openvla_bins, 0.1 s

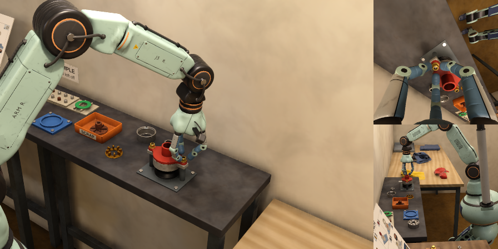R -8 81 1307, -11 82 55, -98 -19 9, 20, tips 0 -18 147, 16 9 147, -15 9 147. Base. Camera 855, 5 -85 -53

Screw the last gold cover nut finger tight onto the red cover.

128 129 129 130 126 126 19 128 128 128 128 128 128 128 128 128 128 128 128
